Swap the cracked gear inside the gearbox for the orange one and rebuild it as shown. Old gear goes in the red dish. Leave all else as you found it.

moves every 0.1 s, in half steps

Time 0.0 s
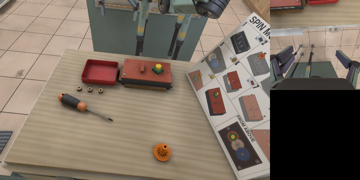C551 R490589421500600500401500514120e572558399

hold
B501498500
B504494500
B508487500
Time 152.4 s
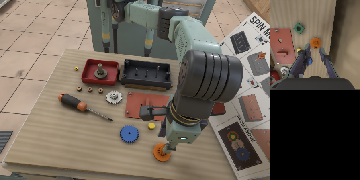C551 R529603292500600501491501400030e535569377

hold
hold
hold
hold
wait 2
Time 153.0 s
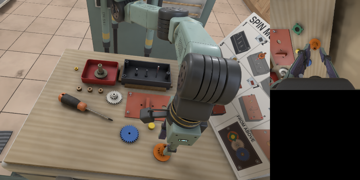C551 R529604291500600500491500400030e535569377

R498518500498500500500
R498536500
R500544500
R500538500
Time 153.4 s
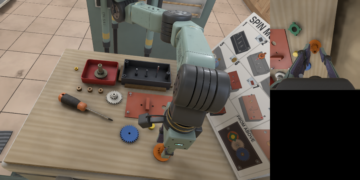C551 R529611291500600500491500400030e539572378

R500522500
R500508500
hold
R500500500500498500478
hold
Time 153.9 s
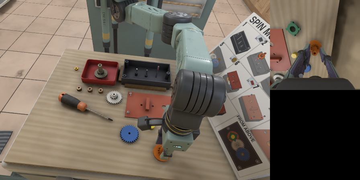C551 R529613291500600500492500400030e540574378

R500500500500500500500
hold
hold
hold
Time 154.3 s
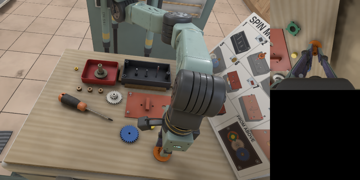C551 R529613291500600500492500400014e540574378

hold
hold
hold
hold
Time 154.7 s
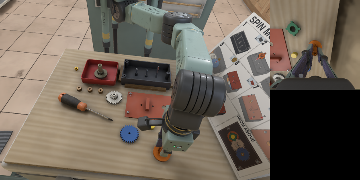C551 R529613291500600500492500400013e540574378

R501476508
R501454522
R501442550
R502446576
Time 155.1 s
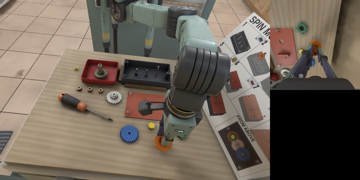C551 R529604298501600499492499400013e544570382

R505452594
R503460600
R502466605
R502472605
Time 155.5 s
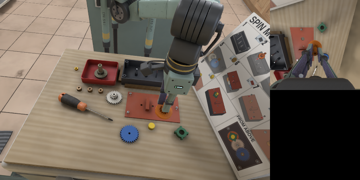C551 R529596320501600498492498400013e559566397

R502476607e550470584
R502480607e542466587
R502484607e540480585
R502488607e539494581
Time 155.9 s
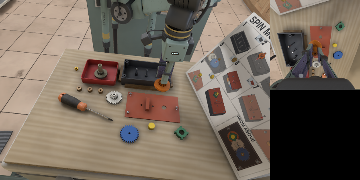C551 R530592339501600498492498400013e569561416

R502492605e535500578
R502498603e531504579
R501504585
R501510568
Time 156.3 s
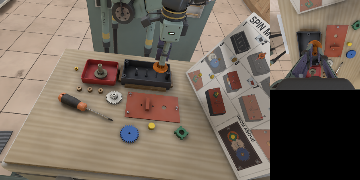C551 R530592362501600499492499400013e576561432

R500516546
R501518524
R499512508
hold
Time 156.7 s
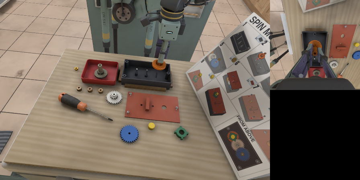C551 R530595367500600500492500400013e578563437

R500500500
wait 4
R500502500
R500508500
R500512500
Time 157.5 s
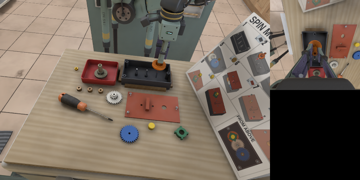C551 R530595367500600500492500400013e578564437

R500512500
R502510500
R502506500
hold
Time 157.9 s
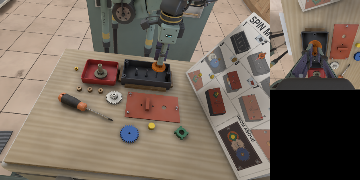C551 R530597367500600500492500400013e579565438

R500500500500500500500
hold
R500504500
R500518500
R500534500
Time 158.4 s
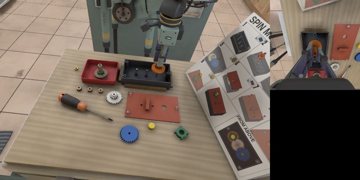C551 R530600367500600500492500400013e579566438

R500544500
R500544500e504504512
R500536500e498488516
R500524500e498486514
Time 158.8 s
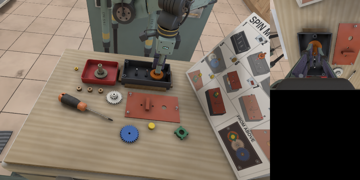C551 R530609367500600500492500400013e580567440

R500520500e499494508
R500516500
R500510500
hold
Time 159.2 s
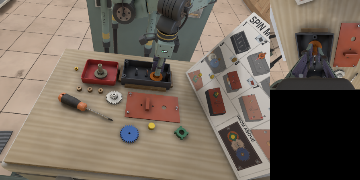C551 R530611367500600500492500400013e580567441

hold
R500500500500500500517
hold
hold
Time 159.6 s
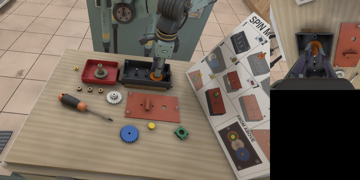C551 R530611367500600500492500400025e580567441

hold
hold
hold
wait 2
R500478500
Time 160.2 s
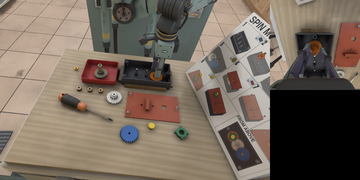C551 R530611367500600500492500400031e580567441

R500456500500500500496
R496438499
R489432491
R464438475
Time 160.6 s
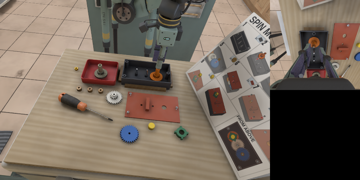C551 R529599366500600500492500400027e577561439

R438456458e470472427
R418478446e467490404
R411502441e465498402
R413520441
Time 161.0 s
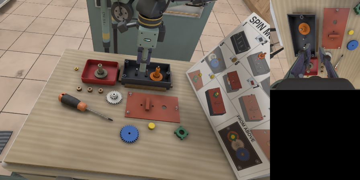C551 R514594356500600500492500400027e571558421

R416530443
R420538446
R427546449
R440548460
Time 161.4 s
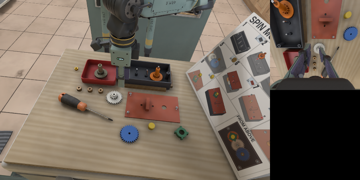C551 R495603343500600501492501400027e561558405

R456546472
R473538481
R489528491
R497514496
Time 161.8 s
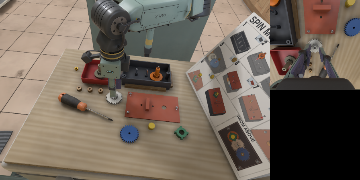C551 R490610340500600500492500400027e558560398

R500506500
hold
hold
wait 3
R500510500
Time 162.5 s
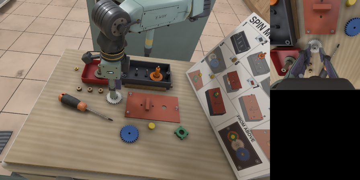C551 R490610340500600500492500400027e558561399

R500520500
R500522500
R500518498
R500510500
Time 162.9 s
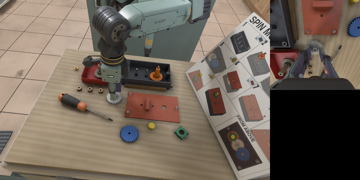C551 R490614339500600500492500400027e558563398

hold
R500500500
R500500500500500500482
hold
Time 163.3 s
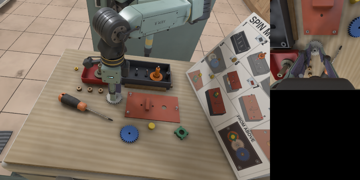C551 R490615339500600500492500400025e559563398

hold
hold
hold
hold
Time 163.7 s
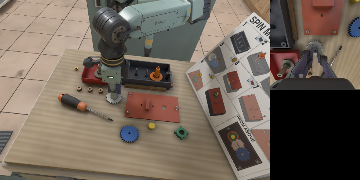C551 R490615340500600500492500400012e559563398

R500500500500500500495
hold
hold
hold
hold
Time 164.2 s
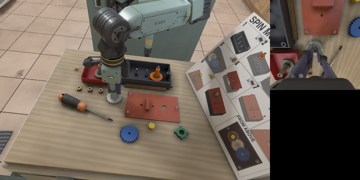C551 R490615340500600500492500400012e559563398

R505476505
R514452512
R530432528
R548430544
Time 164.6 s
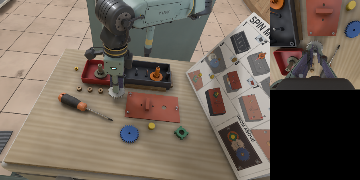C551 R493606343500600499492499400011e560559402

R562432554
R567440560
R569450565
R574464569
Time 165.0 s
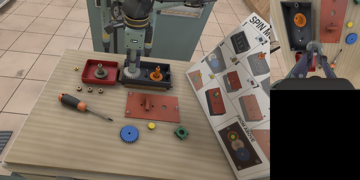C551 R505594353500600499492499400011e568556418

R571490565
R564516558
R542542539
R521554517
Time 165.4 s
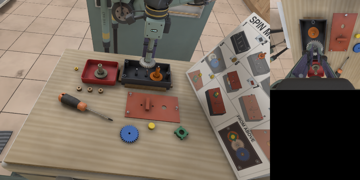C551 R520595367500600499492499400012e576562432

R505550505
R500532502
R500516502
hold
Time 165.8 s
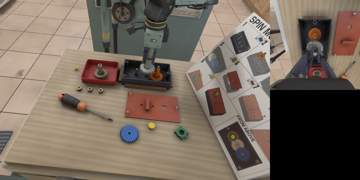C551 R520603368500600500492500400011e578566433

hold
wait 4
R500502500500498500500
R500504498502492500500
R500508498502490500500
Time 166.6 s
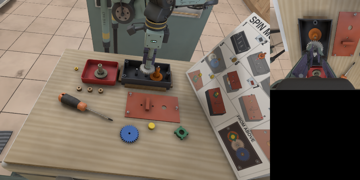C551 R520603367500600500494500400011e578566433

R500510500e501496508
R500510502
R500510500
R500512500
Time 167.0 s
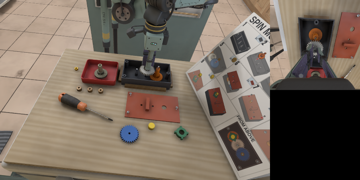C551 R520606367500600501497501400011e578565434

R500512500
R500512500
R500512500
R500512500
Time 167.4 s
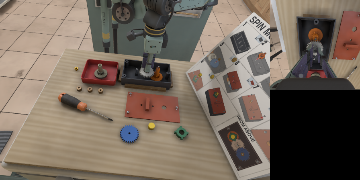C551 R520608367500600501496501400011e578567433

R500510500
R500510500
R500512500
R500512500
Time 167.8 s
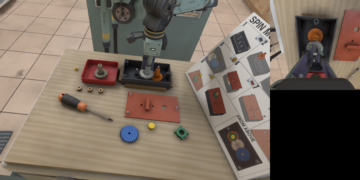C551 R520610367500600501496501400011e579568434

hold
hold
R500502500500500500515
hold
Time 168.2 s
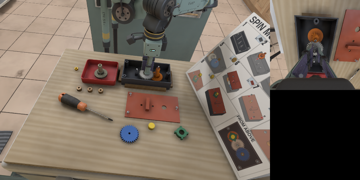C551 R520611367500600500496500400012e579568434

hold
hold
hold
hold
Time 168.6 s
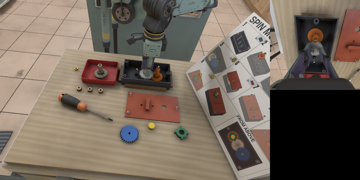C551 R520612367500600501496501400027e579568434

hold
hold
R500476500
R500452500498500500540
R500438500
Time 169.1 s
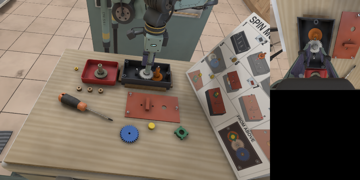C551 R520605367500600500496500400031e578566434

R499438492
R491452463502502500500
R483470434502506500500
R476490408500508500500
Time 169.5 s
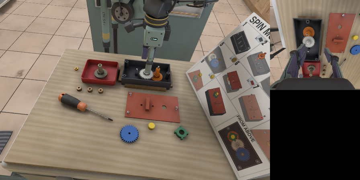C551 R518596358500600501494501400064e574561427

R472502395500508500500
R471510389498508498500
R471516389498508498500
R471522391498508500500
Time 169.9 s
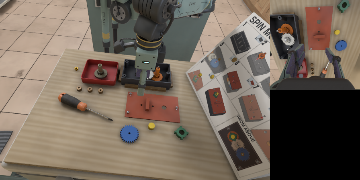C551 R512598335500600501488501401067e564561407

R471528393498506500500
R474532397498506498500
R474536399496508499500
R479538416496508501500
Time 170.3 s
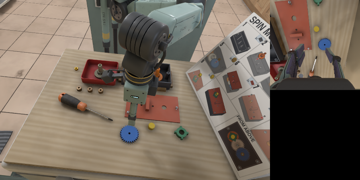C551 R506605313500600501483501402067e552565390

R483538434
R490534457498504498500
R495530476
R499518490
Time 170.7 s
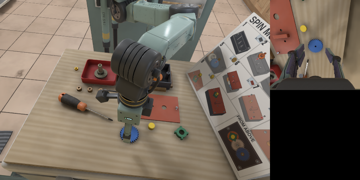C551 R504611305500600501480501402067e545569383

hold
R500500500498500500500
hold
hold
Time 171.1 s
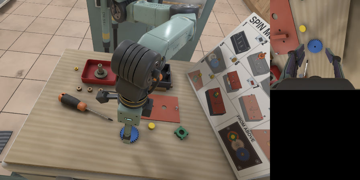C551 R504611305500600500480500402067e545569383

hold
hold
R500518500
R500536500
R500542500
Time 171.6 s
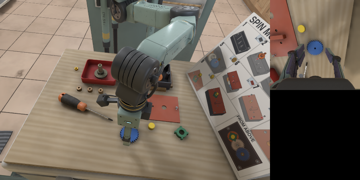C551 R504616305500600500480500402067e546571383

R500532500
R500518500
hold
hold
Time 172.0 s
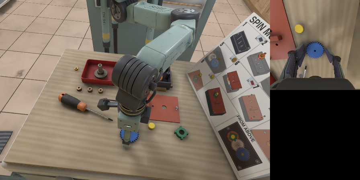C551 R504619305500600500480500402067e547573383

R500500500500500500488
hold
hold
hold
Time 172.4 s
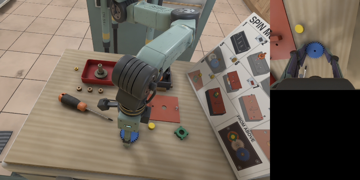C551 R504619305500600500480500402058e547573383

hold
R500500500500500500495
hold
hold
R501476508
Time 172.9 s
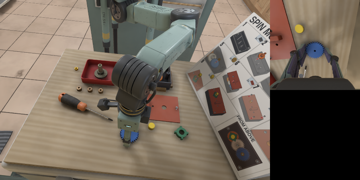C551 R504619305500600500480500402058e547573383

R503454520500498500500
R504442548500496500500
R506446576500496500500
R511456593500496500500
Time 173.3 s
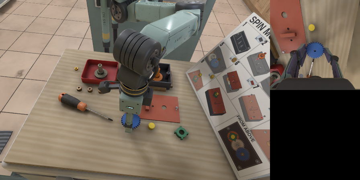C551 R505609315500600499483499402058e552567390

R510466602502496502500
R510476604504494501500
R510482606e546480571
R510488608502496500500
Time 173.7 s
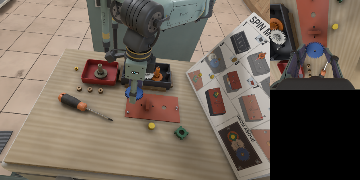C551 R507603336500600499486499401058e564563405

R508494606502494502500
R508498604
R509504598504496501500
R508512586504496499500
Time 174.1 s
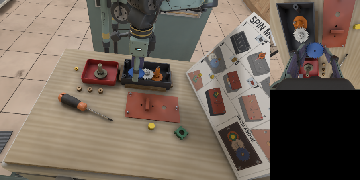C551 R509603358500600499489499401058e572562420

R507518568502496500500
R504522542
R501522522
R499512508
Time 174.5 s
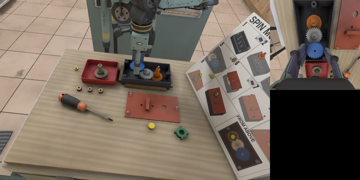C551 R510607368500600500491500400058e576564428

hold
R500500502
hold
hold
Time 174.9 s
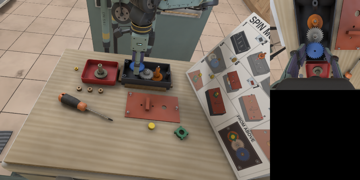C551 R510607369500600500491500400058e576564428

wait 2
R500502500500496500500
R500504498500488500500
R500506498500486500500
R500508500500490500500
